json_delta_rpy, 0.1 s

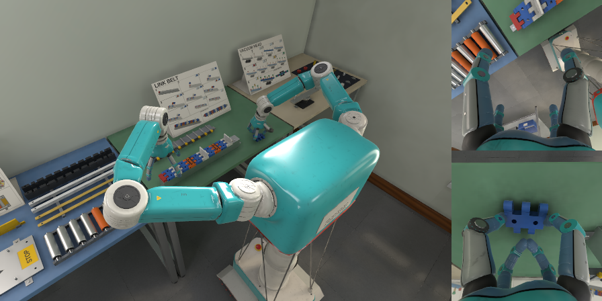R 491 -225 22, 21 0 -98, 66 73 14, 39, tips 0 -47 123, 40 0 122, 0 6 112, -6 0 112. L 368 364 251, 0 0 -100, 27 -96 0, 126, tips 0 73 123, 73 0 123, 0 -73 123, -73 0 123. Base. Camera -261 594 951, 55 -45 -70, -62 -79 2

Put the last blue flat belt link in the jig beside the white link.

{"right": {"position": {"x": -0.1, "y": 0.0, "z": 7.8}, "rotation": {"roll": 0.0, "pitch": 0.0, "yaw": -0.5}, "grip": 0.19, "middle": {"middle_x": 0.0, "middle_y": 1.8, "middle_z": 2.8}, "ring": {"ring_x": -1.6, "ring_y": 0.0, "ring_z": 2.9}}}
